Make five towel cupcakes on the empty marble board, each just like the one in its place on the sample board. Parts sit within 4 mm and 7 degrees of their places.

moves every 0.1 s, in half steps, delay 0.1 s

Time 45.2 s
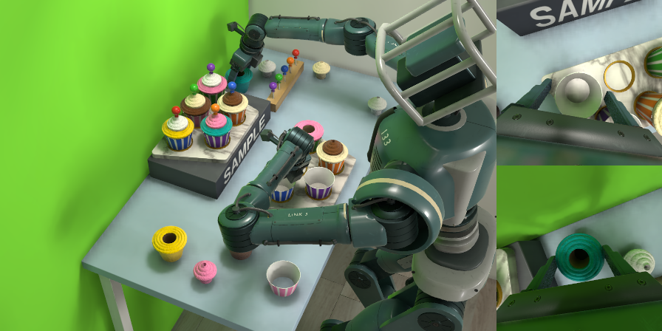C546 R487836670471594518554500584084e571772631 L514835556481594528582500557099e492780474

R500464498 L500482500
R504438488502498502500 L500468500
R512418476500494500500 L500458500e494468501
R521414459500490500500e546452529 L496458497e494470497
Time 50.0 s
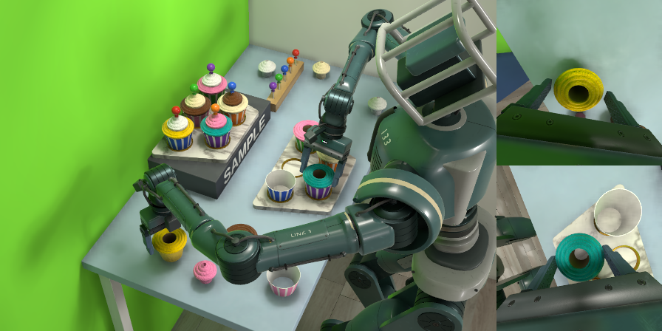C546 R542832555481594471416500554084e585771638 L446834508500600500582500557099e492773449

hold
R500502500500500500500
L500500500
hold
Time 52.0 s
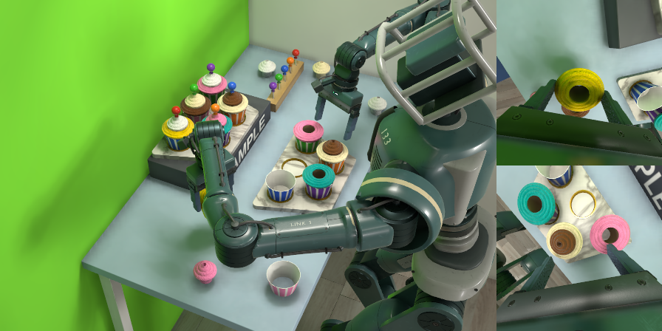C546 R553819589484597481435504576099e621762645 L473817526499600500579501561084e490765454

R553506591508534489500 L573484550500494498500
R557508590508534487500 L575484550500494500500
R562510586508534487500 L573486550500496500500
R566512585508532487500 L573488550500496500500
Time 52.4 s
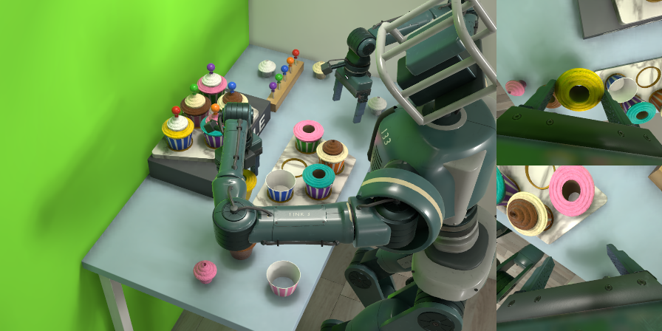C546 R566821612490599491461504592099e640763641 L491813538499600500577501564084e490764463

R570512582508530489500e570506466 L575490550500496500500
R573514578505528491500e566508464 L573492550500496498500e505494559
R574516574505526491500 L568496545
R571518566505520493500 L557500539502498500500
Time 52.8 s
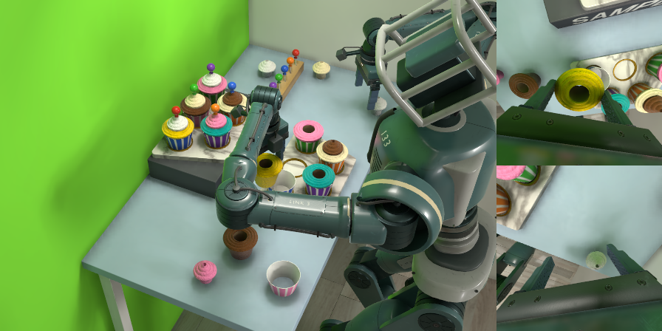C546 R581824630496600497482502598099e656763634 L507811549500600499575500567084e490763476

R553520547503512494500e539502472 L540508526e503502523
R534518530503508496500 L522512516e503504521
R516516515e507498495 L509512507e502508510
R505514505e502498500 L504510503
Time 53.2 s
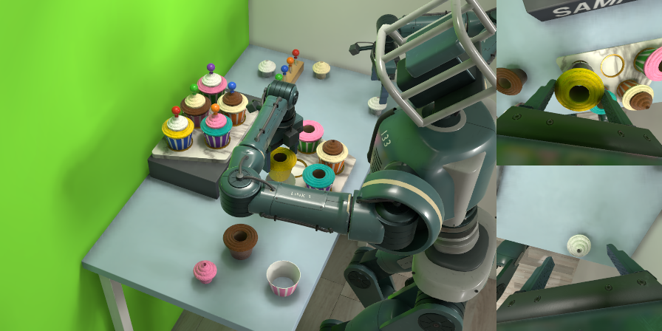C546 R592828639500600500492500600099e665763628 L515813555499600500574500567084e492763484

Re500502502
hold
hold
R498508498500500500472 L500514500
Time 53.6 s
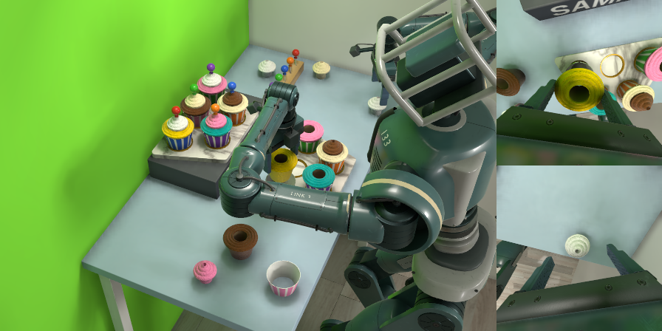C546 R592830639500600500492500600099e665763627 L515814555500600500574500567084e492764484

R498520498 L500532500
R498532498 L500546500
R498538498 L500552500
R498538498 L500550500
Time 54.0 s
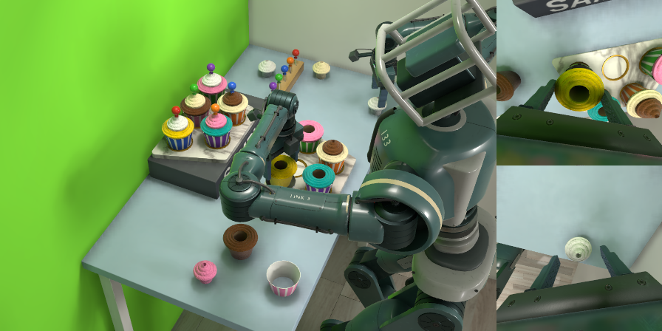C546 R592835639500600500492500600072e664763628 L515821555500600500574500567084e492767484

R498534500 L500544500
R500524500 L500532500
R500516500 L500518500
L500508500
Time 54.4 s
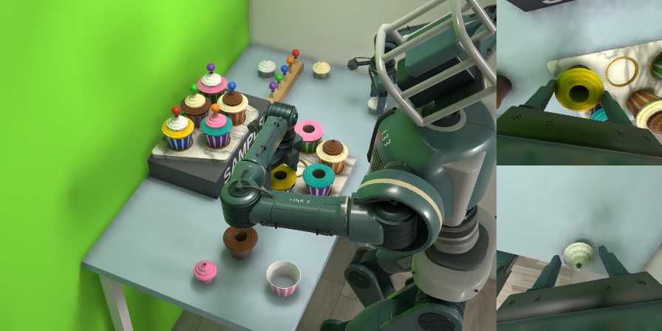C546 R592841638500600500492500600071e662762630 L515830555500600500574500567084e493772484

L500502500
hold
hold
R500500500500500500482 L500500500500500500515
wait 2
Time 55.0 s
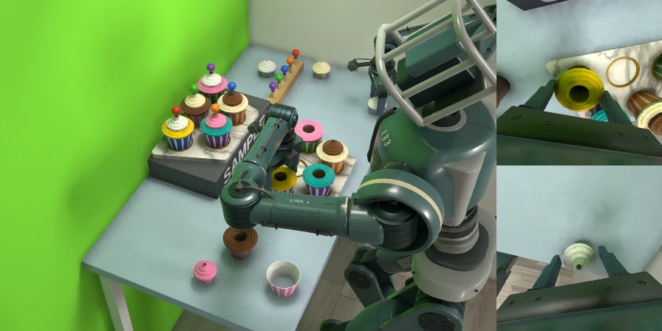C546 R592842638500600500492500600066e662762630 L515831555500600500574500567085e493773484

hold
hold
hold
R500492500 L500494500
R498474500 L500486500
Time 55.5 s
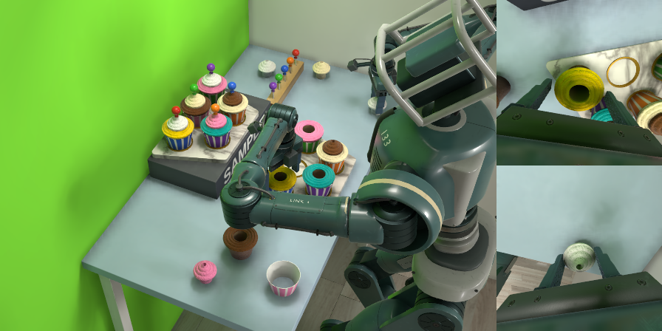C546 R592842638500600500492500600055e662762630 L515831555500600500574500567099e493773484

R488456486 L500474498
R473442467 L500464498
R455438451 L498460488
R443446437 L498466471498500498500
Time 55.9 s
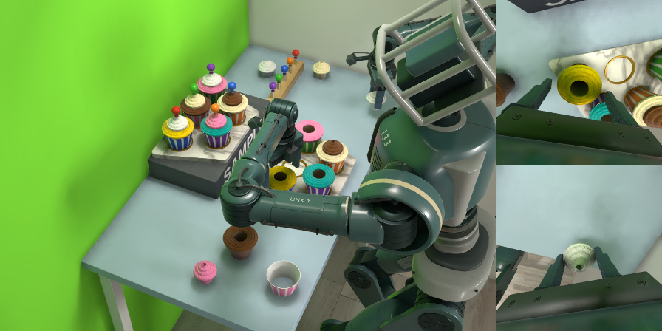C546 R590835636500600500492500600055e662762630 L515826555500600500574500567099e492771484

R436452427 L499472453496502497500e490480460
R434460427 L500480437496502497500
R433466425 L501488425494502497500
R429470422 L500494419495504495500
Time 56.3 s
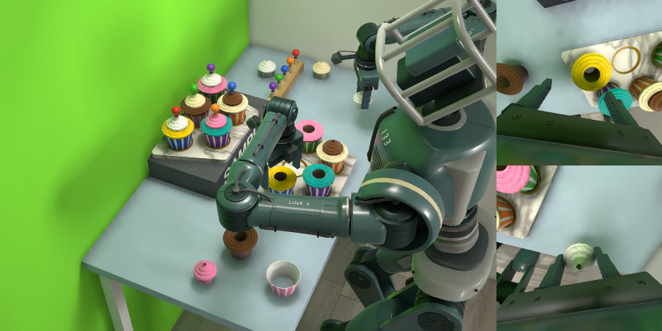C546 R577823622500600500492500600055e648763638 L515819547501600499575500566099e490767475

R431474423500500502500 L500498419495506495500
R429476420 L500502419493506495500
R429478422 L500504419493504495500
R429480422 L500504419493504495500
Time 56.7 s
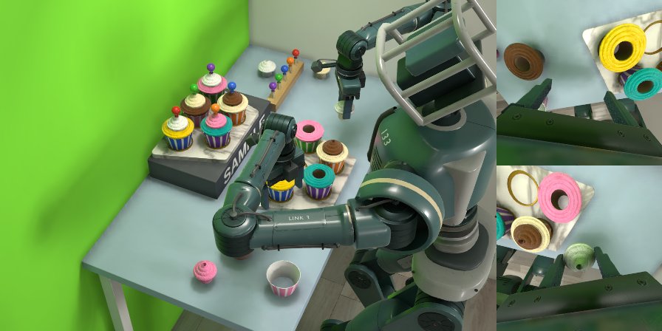C546 R560816603500600500491500600055e622763645 L515818527504600494577500564099e490767459

R431482421e375460483 L500506421493504493500
R429486420e381452473 L500510421493506493500
R429488420 L500512419493506495500
R430490418 L500512421493504495500
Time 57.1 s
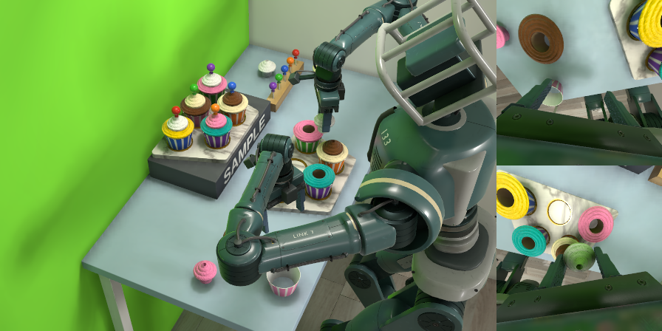C546 R546812588500600501492499600055e594757642 L515819512508599490579500561099e493768443

R429492420498500502500 L500512423492504497500e529496430
R429496420 L500516423494504497500e535496431
R431504421 L501518431496502497500e536498435
R435510423 L501518443496502497500
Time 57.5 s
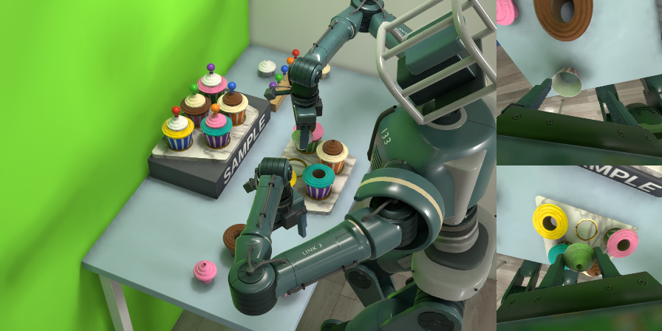C546 R529810568500600500492500600055e571754630 L516823492510598485582500558099e499767427

R447516439 L500516462
R464526460498500500500 L499516478
R481528481 L499514492
R493520495 L500510498
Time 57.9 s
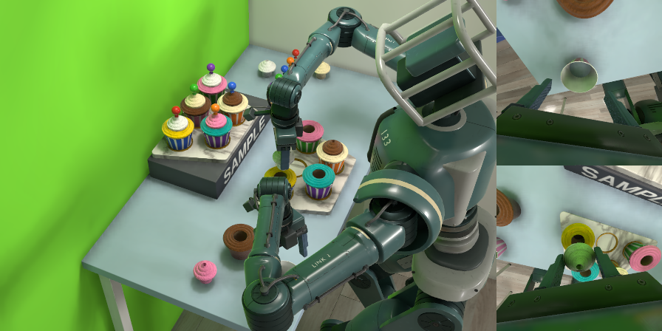C546 R518813555500600500492500600055e557757618 L516826483512598483582500557099e505768418

R500510500 L500506500
hold
hold
R500500502
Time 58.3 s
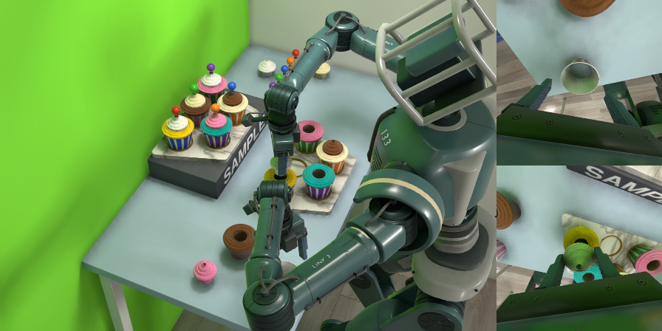C546 R516817554500600500492500600055e556758617 L516828482511598483582500557099e505769417

hold
hold
R499510504 L500506500500500498492
R499520508 L500516498
R499528506 L500526498
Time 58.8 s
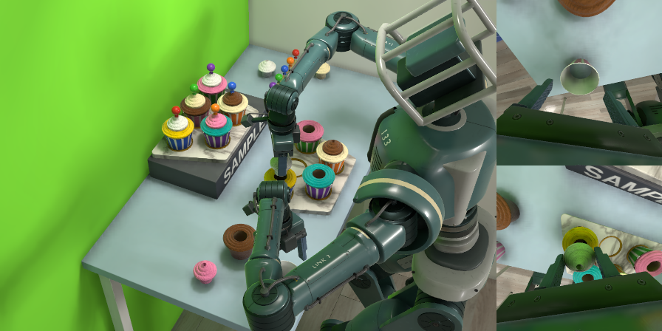C546 R516819555500600500492500600055e556759618 L516829482512598483582500557092e505769417

R498532500 L500532498
R498534498 L502532498
R500530500 L502528498
R500522500e500504500 L500522500
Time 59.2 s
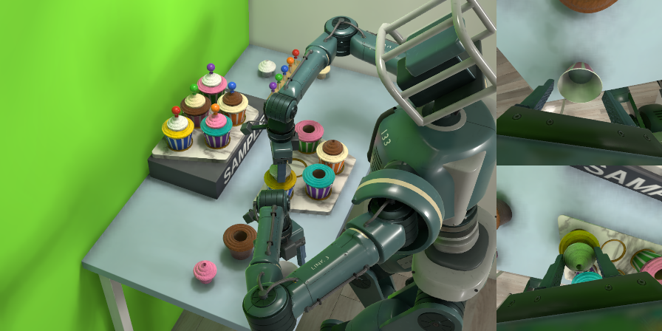C546 R516825555500600500492500600055e556763618 L516835482512598483582500557091e506771417

R500514500 L500514502
L500506500
L500502500
hold
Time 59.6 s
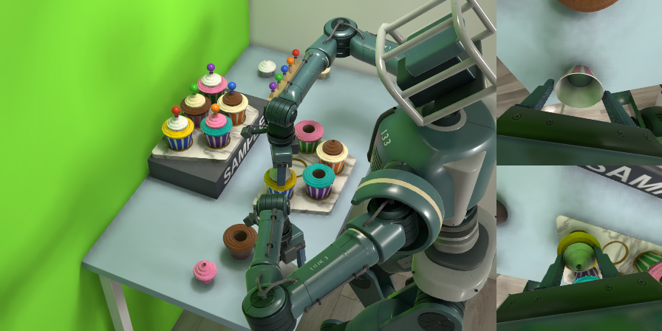C546 R516828555500600500492500600055e556764618 L516839482512598483582500557091e505773418

hold
R500500500500500500516 L500500500500500500497
L500500500500500500496
hold
L500500500500500500497
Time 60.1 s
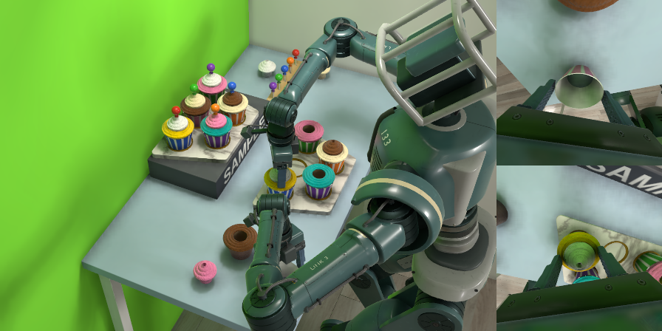C546 R516828555500600500492500600068e556764618 L516839482512598483582500557087e505773418

hold
L500500500500500500497
hold
L500500500500500500497
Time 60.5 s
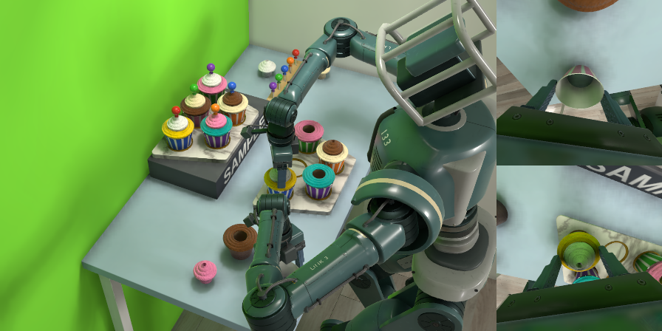C546 R516828555500600500492500600071e556764618 L516839482512598483582500557081e505773418

hold
hold
R500498500 L500498500500500500497
R500482500 L500488500
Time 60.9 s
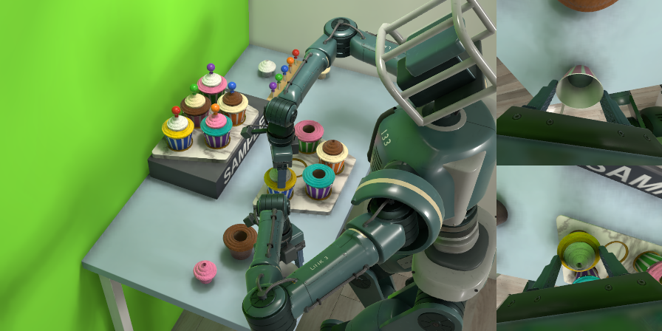C546 R516828555500600500492500600071e556764618 L516839482512598483582500557078e505773418

R500464500 L499476504
R501452504 L501462518
R500448512 L504452537500500500497
R498456540502502502500 L506448554500500500496
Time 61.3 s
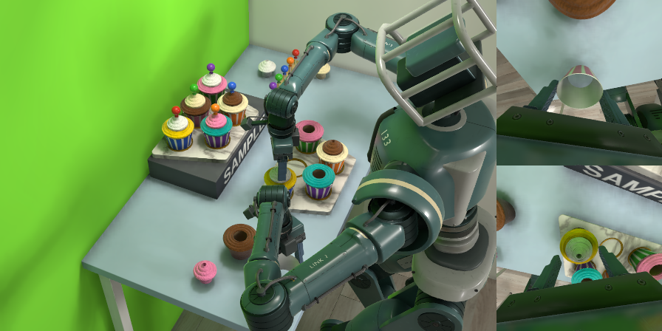C546 R516820556500600500492500600071e557760618 L516832485512598483582500557076e504771419

R497468570501506504500 L506450566500500500508e459482571
R496478594501510504500 L509454574
R494486604501512506500 L510458576500500500508
R493492608503514509500e565494549 L508462576500500500500
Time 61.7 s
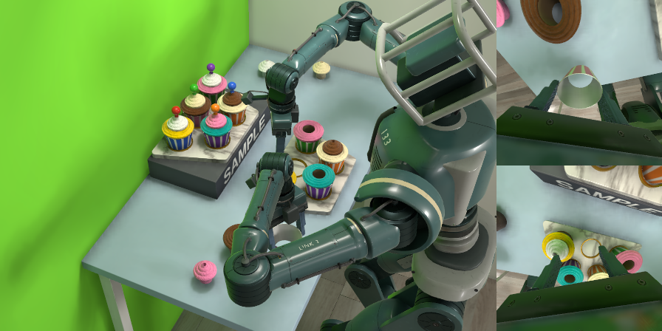C546 R515813569498600501496499600071e565757626 L517823497512598483582500557075e496768434

R493496608503516509500e564492542 L508464578
R493498610503516509500 L510466578500500500508
R493500610503516509500 L510470580
R493502610503518509500 L510472582
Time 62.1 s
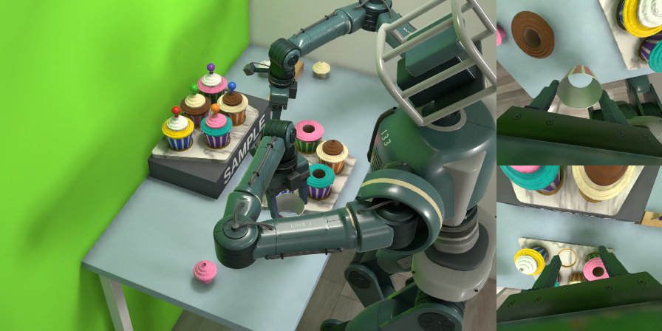C546 R514812596490600503509498600071e579756636 L520813517512598483582500557075e490765453

R493504608503520509500 L510474580
R493504608502520510500 L510476580e505482584
R493506608502518510500 L510480582e510478580
R495508609504518511500 L509484584
